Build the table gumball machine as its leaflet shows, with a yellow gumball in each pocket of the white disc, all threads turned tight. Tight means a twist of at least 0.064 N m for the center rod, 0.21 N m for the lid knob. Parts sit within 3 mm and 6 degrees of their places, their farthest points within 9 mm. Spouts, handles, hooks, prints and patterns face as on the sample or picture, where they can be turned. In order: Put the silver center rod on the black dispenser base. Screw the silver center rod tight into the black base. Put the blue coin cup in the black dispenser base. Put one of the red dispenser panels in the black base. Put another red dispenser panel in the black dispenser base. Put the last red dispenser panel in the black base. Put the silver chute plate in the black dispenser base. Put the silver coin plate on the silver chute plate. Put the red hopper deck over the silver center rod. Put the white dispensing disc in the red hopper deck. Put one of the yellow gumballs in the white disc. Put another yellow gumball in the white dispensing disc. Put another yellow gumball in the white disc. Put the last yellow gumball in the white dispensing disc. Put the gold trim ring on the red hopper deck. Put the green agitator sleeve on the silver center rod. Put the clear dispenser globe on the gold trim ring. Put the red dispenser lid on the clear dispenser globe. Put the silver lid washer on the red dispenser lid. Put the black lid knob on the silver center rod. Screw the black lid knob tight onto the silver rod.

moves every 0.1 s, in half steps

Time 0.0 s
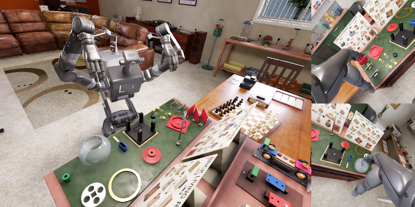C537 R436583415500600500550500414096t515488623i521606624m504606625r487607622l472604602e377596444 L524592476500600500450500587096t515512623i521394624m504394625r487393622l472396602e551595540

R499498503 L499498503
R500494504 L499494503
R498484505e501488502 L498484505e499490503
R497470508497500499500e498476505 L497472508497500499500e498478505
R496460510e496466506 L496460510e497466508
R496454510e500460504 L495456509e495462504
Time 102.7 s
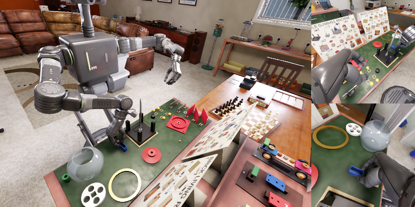C537 R463660372524597491431511429006t515532624i515562625m507544572r490540563l479540557e404586363 L526610459451584476456500590022t515472624i524435625m506435625r490459565l478461559e512573566

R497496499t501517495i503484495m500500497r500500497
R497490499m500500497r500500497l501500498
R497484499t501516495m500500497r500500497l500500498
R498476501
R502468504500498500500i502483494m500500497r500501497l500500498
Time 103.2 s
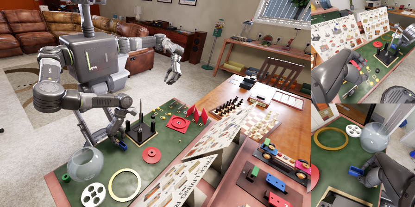C537 R463657372524597491431511428006t515532624i516562626m507544567r490540559l479540554e404585363 L526610459451584476456500590022t515472624i524435625m506435625r490459565l478461559e512573566

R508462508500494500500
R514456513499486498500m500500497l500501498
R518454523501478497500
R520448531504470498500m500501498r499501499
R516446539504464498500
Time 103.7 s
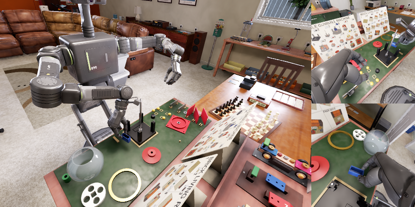C537 R467648376526596495441512420006t515532624i515562625m507545564r490541557l479541552e404579363 L526610459451584476456500590022t515472624i524435625m506435625r490459565l478461559e512573566

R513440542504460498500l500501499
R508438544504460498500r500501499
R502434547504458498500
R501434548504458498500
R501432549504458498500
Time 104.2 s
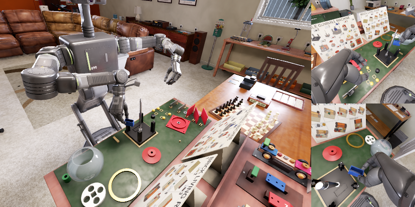C537 R470631389526596508476515404006t515532624i515562625m507545563r490542556l478542551e403569362 L526610459451584476456500590022t515472624i524435625m506435625r490459565l478461559e512573566

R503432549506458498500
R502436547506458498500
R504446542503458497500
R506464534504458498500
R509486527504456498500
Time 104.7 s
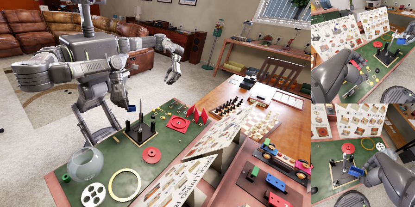C537 R471619400523595520511518402006t515532624i515562625m507545563r490542556l478542551e400562362 L526610459451584476456500590022t515472624i524435625m506435625r490459565l478461559e512573566

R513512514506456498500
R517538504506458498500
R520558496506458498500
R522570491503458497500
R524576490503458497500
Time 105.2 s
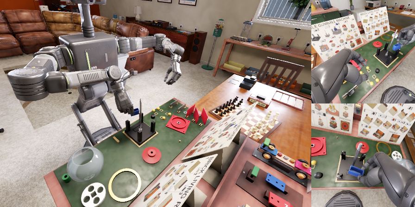C537 R476630400515594531545521413006t515532624i515562625m507545563r490542556l478542551e395569359 L526610459451584476456500590022t515472624i524435625m506435625r490459565l478461559e512573566

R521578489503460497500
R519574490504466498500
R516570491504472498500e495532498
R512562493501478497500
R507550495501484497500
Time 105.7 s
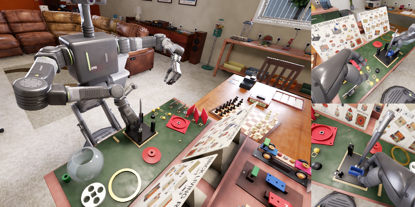C537 R480648399507593536566522428006t515532624i515562625m507545563r490542556l478542551e394579359 L526610459451584476455500590022t515472624i524435625m506435625r490459565l478461559e512573566

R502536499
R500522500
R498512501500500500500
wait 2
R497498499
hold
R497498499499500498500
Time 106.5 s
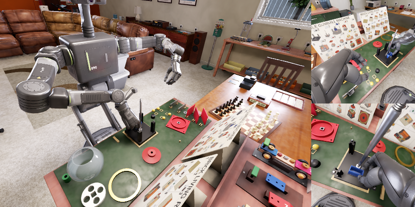C537 R481652399506593536568523430006t515532624i515562625m507545563r490542556l478542551e394582359 L526610459451584476455500590022t515472624i524435625m506435625r490459565l478461559e512573566

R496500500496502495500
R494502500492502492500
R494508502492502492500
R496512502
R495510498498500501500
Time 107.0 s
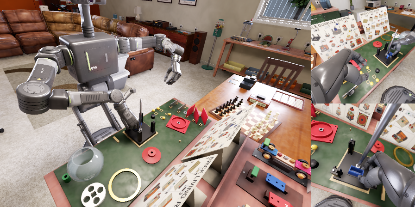C537 R480654399511594532568517428006t515532624i515562625m507545563r490542556l478542551e394584359 L526610459451584476456500590022t515472624i524435625m506435625r490459565l478461559e512573566

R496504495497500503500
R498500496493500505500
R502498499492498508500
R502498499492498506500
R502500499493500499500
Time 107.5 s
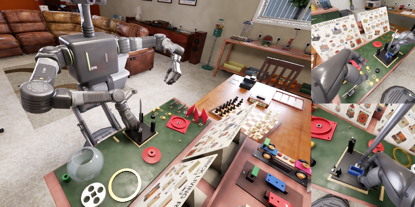C537 R480655398506596528568516428006t516532624i515562625m507545563r490542556l478542551e396583360 L526610459451584476456500590022t515472624i524435625m506435625r490459565l478461559e512573566

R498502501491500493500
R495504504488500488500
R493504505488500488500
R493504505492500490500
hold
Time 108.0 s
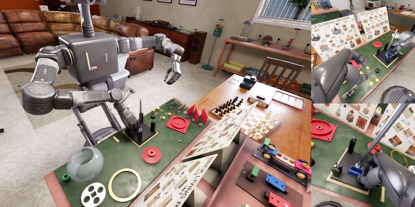C537 R480656399514597520568505427006t516532624i515562625m507545563r490542556l478542551e396585360 L525610459451584476456500590022t515472624i524435625m506435625r490459565l478461559e512573566

R498502501499500498500
hold
hold
R498500501t500511497i502487496r500501500 L503500497502496499500t500504500i500496500m500496500
Rt500504499i501495499 L510504493502492499500
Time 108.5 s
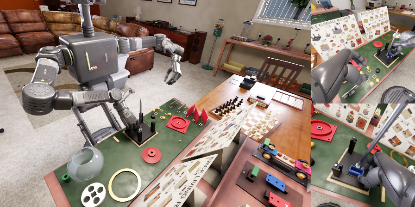C537 R480656399515597519568504427007t515532624i515562625m507545563r490543556l478542551e396586360 L526610459452584475454500589026t515474624i524433625m506433625r490459565l478461559e512573566

Rt500499500i500501500r500499500 L519508490504488498500
Rt500499500i500501500r500499500 L529514486505482496500
Rt500498500i500502500 L540520481505474496500
R497498499t500498500i500502500 L547526478507468495500
R497494499t500496500i500504500 L555528475508466494500
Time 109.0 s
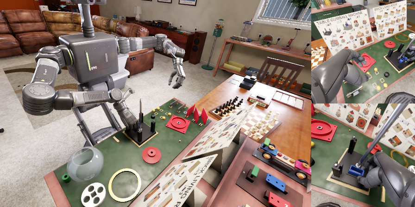C537 R480656399514597519568504427011t515529624i515565626m507545563r490542556l478542551e396586360 L536615455459586471438497578029t515475624i524431625m506431625r490459565l478461559e515573563

R497490499t500497500m500500502r500500502l500499501 L558528473510464492500e520492470
R498484496m500499505r500500504l500499503 L560530472510462492500e520490465
R500478494m499500506r500499503l500499503 L557530471508460492500e521486463
R505464487501500497500m499500506r500499506l501499506 L557530471508460494500e522492454
R512452482503498497500m500500502 L557530471508460494500
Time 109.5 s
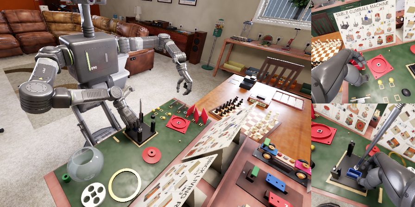C537 R480652398515597520569504427015t515526624i515568626m506545569r490541561l478540555e395583359 L550623448472590467418496557030t515475624i524431625m506431625r490459565l478461559e520571554

R514440472504498494500m500500502r500500504l501499504 L560532472510460493500
R509436466506496493500m500500502r500500502 L559532471510462492500
R496432458507496491500r500500502 L559530471510462492500
R479430450507496491500m500500502 L557530471510460492500
R454434448507496491500e413462485 L556530472508462494500
